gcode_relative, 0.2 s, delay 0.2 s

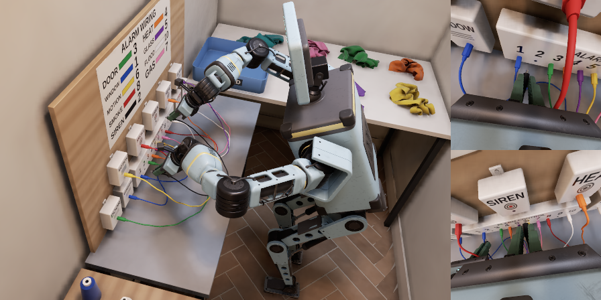R 638 69 1026, 64 -1 -77, -1 -100 0, 11. L 637 248 892, 65 0 -76, 0 -100 -1, 11. Base. Camera 248 1186 1975, 11 -72 -69, -97 -22 9

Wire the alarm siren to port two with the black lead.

T1 G91 G1 X12.6 Y4.3 Z-2.4 A0.0 B0.0 C0.0 S0.0
T2 G91 G1 X11.9 Y-2.2 Z-4.0 A0.0 B0.0 C0.0 S0.0
